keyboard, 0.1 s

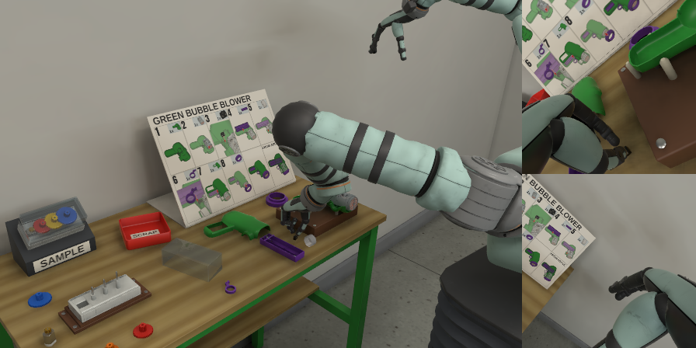R 324 245 1252, 0 100 0, -59 0 81, 81, tips 13 -10 103, 18 89 104, 3 90 105. L 98 651 1054, 3 100 4, 85 0 -53, 0, tips 14 -31 103, 14 -46 103, 5 -36 61. Base. Camera 674, 1 43 91, 100 -2 0

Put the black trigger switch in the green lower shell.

L> f3 thumb 0 -11 -3 index 2 10 -4 middle 0 0 -2
